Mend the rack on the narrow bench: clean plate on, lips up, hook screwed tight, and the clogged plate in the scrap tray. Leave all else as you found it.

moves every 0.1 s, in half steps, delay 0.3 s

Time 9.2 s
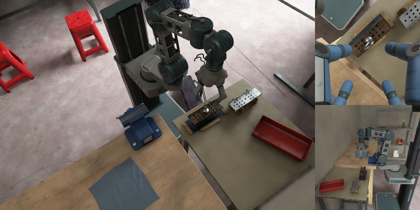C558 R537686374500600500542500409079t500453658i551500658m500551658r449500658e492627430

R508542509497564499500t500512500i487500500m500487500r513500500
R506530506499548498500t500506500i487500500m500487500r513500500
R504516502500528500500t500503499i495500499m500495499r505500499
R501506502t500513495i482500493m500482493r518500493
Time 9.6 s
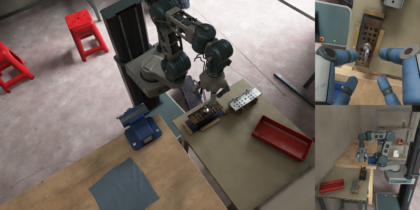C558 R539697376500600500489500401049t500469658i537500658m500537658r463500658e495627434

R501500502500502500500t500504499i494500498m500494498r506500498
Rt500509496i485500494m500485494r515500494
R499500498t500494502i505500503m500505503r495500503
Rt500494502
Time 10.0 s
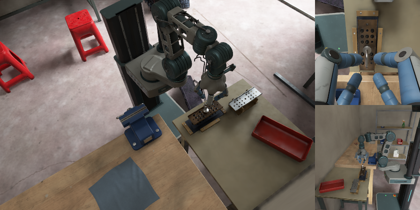C558 R540699377500600500476500403025t500479655i523500654m500523654r477500654e496627434

Rt500493503
R497510499500498500500t500500501i500500501m500500501r500500501
R495526499500494500500t500505499i493500498m500493498r507500498
R492540498500492500500t500501499i498500499m500498499r502500499
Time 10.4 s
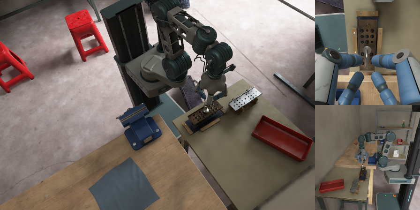C558 R540699377500600500476500403034t500473657i526500657m500526657r474500657e496627434

R495546499t500498501i502500501m500502501r498500501
R497546499t500502501i499500502m500499502r501500502
R500542500t500503501
R500530500500496500500t500505500i496500500m500496500r504500500
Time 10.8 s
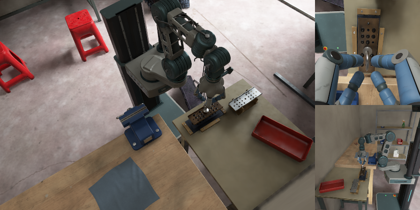C558 R538706377500600500480500402029t500475656i523500656m500523656r477500656e496627433

R500514500499488498500t500505500i495500500m500495500r505500500
R498504501499484498500t500505500i495500500m500495500r505500500
R500500500500484500500t500505500i495500500m500495500r505500500
R500498500500464500500t500505500i499500500m500495500r505500500
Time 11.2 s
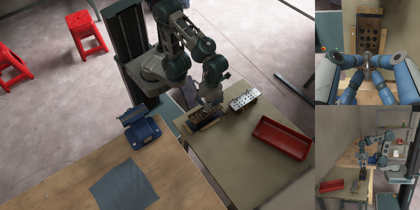C558 R538713376500600500484500401022t500479657i521500657m500521657r479500657e497626432

R500500500500428500500t500505500i500500499m500495500r506500499
R500500500500400500500t500505500m500495500r507500499
R499500498500392500500t500505500m500495500r507500499
R502498499500390500500t500505500m500495500r507500499
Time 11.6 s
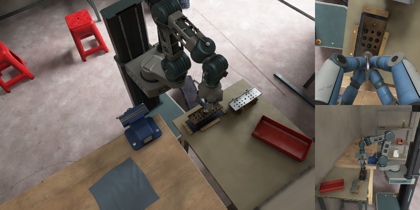C558 R538713377500600500513500401010t500486658i519500658m500515658r483500658e495626431

R502498499500390500500t500506500m500495500r507500499
R502500499500390500500m500495500r508500499
R502500499500390500500t500506496i492500496m500491495r511500494
R502500499500390500500t500516489i475500486m500476483r527500482
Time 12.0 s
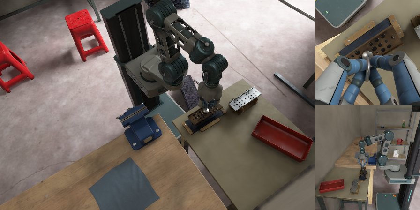C558 R538713377500600500580500440000t500490658i520500657m500510658r487500659e490627426

R500500500502390499500t500526480i462500473m500463468r540500466
R500500500502392499500t500530478i462500471m500460464r544500462
R500498500500392500500t500529479
R500498500500390500500i466500473m500461465
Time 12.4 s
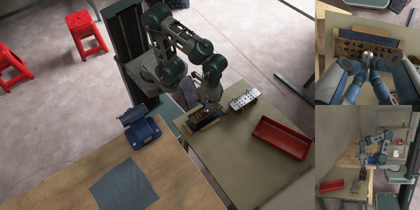C558 R538713376500600500599500515000t500493657i511500654m500506656r490500658e486626421

R500498500500390500500
R500498500500390500500
R500498500500392500500
R500498500502392499500i467500473
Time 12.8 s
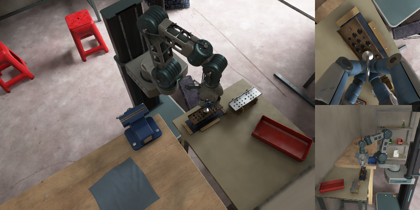C558 R538713377500600500559500581000t500493656i510500654m500506656r490500658e482626417

R500498500502390499500
R500498500500414500500t500525482i470500477m500465470r538500468
R500498500500458500500t500508492i486500491m500484487r519500485
Rt500489499i507500501m500509498r494500497
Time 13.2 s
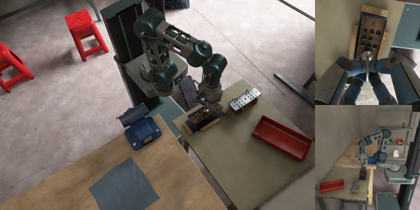C558 R538713377500600500485500599000t500493656i510500654m500506656r490500658e480626413

R500498500500502500500t500483501i515500504m500519501r485500500
R500510500t500484503
R500532500t500488503i512500504m500515503r487500502
R500548500t500496501i505500501m500507501r494500501
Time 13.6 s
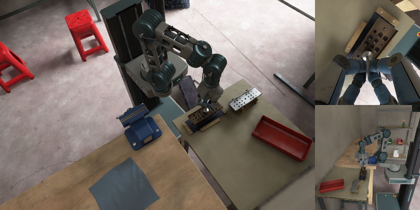C558 R538713377500600500467500594008t500485655i515500654m500512655r486500656e479626412

R500550500m500502500r498500500
R498538501
R498520501m500499500
hold
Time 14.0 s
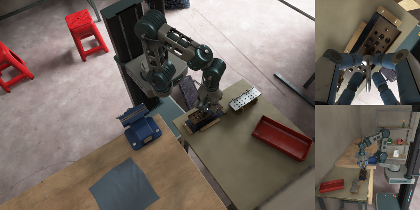C558 R538721377499600500467500595033t500474658i526500658m500526657r474500658e482625410

hold
hold
R502500499500546500500t500506500i495500500m500495500r505500500
R500500500500590500500e511500519
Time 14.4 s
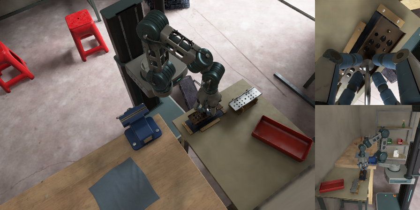C558 R538724377500600500468500595032t500474658i526500657m500526657r474500657e483625409

R500500500500610500500i495500500m500495500r505500500
R500498500500612500500t500504498i496500498m500495498r504500498
R499498498500612500500t500500499i499500500m500499500r501500500
R500500500500612500500
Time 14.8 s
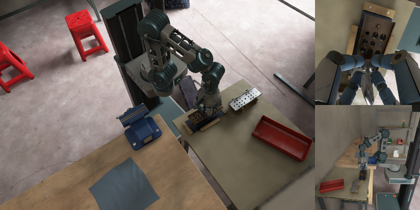C558 R538724377500600500518500598022t500480658i521500657m500521657r478500657e485625412

R501500502500612500500i500500501r500500501
R500500500500612500500
R499500498500612500500
R500500500500612500500t500500501
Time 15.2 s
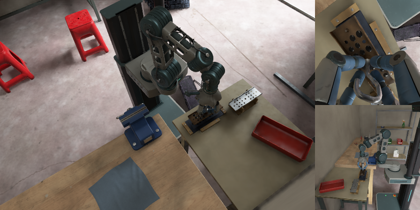C558 R538723377500600500584500555021t500480657i520500657m500520657r480500657e487626416

R500500500501612502500
R500500500501612502500
R500500500500612500500
R500500500500612500500
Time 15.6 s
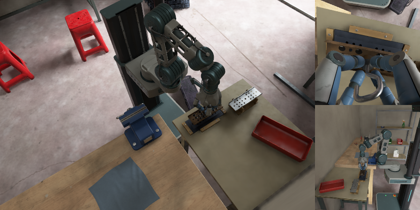C558 R538723377500600500597500477022t500480658i520500657m500520657r480500657e491626421

R500500500500612500500
R500500500500612500500
R500500500498612501500
R500500500498612501500
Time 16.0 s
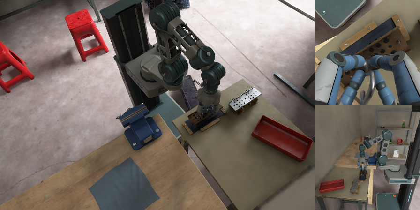C558 R538723377500600500550500413021t500480658i520500657m500520657r480500657e496626425

R500500500500612500500
R500500500500612500500t500506500i495500500m500495500r505500500
R500500500500612500500
R500500500500612500500t500506500i495500500m500495500r505500500
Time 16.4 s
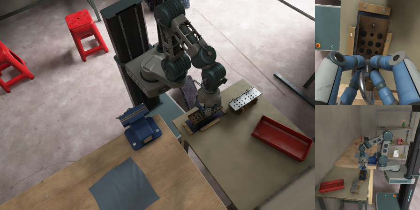C558 R538724377500600500471500404021t500480658i520500657m500520657r480500657e500626428

R500498500500612500500t500506500i495500500m500495500r505500500
R500498500498612501500t500506500i495500500m500495500r505500500
R500500500498612501500t500506499i495500500m500495500r505500500
R500500500500604500500t500501499i494500500m500495500r506500500
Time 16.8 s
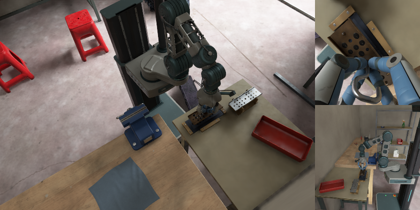C558 R538723377500600501411500455009t500487658i514500658m500515658r485500658e505625431

R499500498500566500500i496500500m500499500r501500500
R499500498500526500500t500513493i483500490m500482490r517500490
R500502500t500524485i469500476m500468476r532500476
Rt500531478i459500463m500458463r542500463
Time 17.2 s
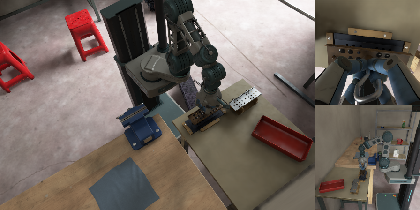C558 R538723376500600500402500522005t500489658i511500659m500512659r488500659e508625433

Rt500529479i461500465m500459464
R498500501500476500500
R498500501500434500500i462500466m500460465
R498500501500402500500
R498500501500392500500
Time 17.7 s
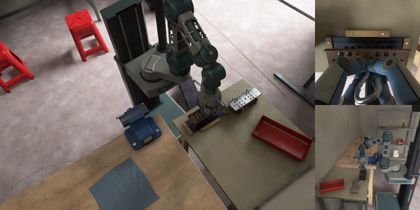C558 R538723376500600500402500522000t500492657i509500657m500511657r490500658e508625433

R498500501502390499500
R497500499502390499500
R499500498502390499500
R499500498502390499500
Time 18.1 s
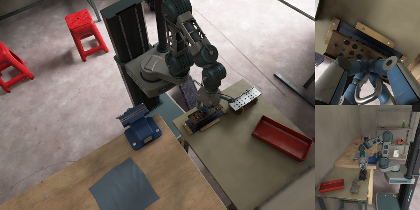C558 R538723377499600500410499456000t500492657i509500657m500511657r490500657e505625431

R499500498502390499500
R499500498502392499500
R499500498500392500500
R501500497500390500500
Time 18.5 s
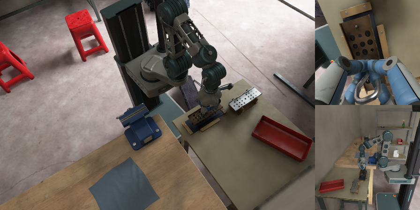C558 R538723377499600500469500405000t500492657i509500657m500511657r490500658e500626429

R501500497502390499500
R501500497502390499500
R501500497500390500500t500528481m499460465
R502500499500390500500
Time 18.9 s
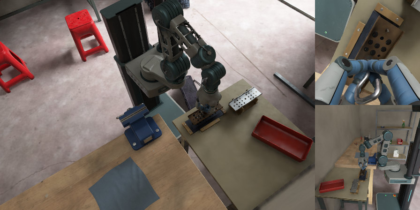C558 R538723377500600499545500411000t500492657i509500657m500511657r490500658e496626425

R503500498500392500500
R503500498501392502500
R503500498500390500500
R502500499500390500500
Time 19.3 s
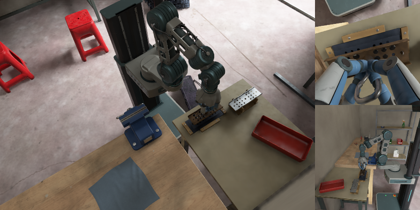C558 R538723377500600500595500470000t500492657i509500657m500511657r490500658e491626421

R503500501500390500500
R503500501500390500500m499459464r541500463
R503500501500390500500
R503500501500390500500
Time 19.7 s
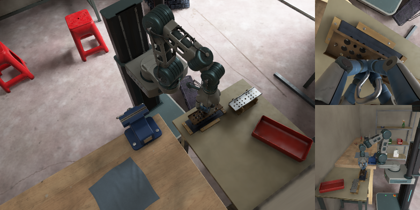C558 R538723376500600500589500546000t500492657i509500657m500511657r490500658e487626416

R503500501500390500500
R501500502500390500500t499527480i462500467m499459464
R501500502500416500500t500515492i478500486m499477485r524500485
R501500502500460500500t500500501i501500500m500500499r500500501
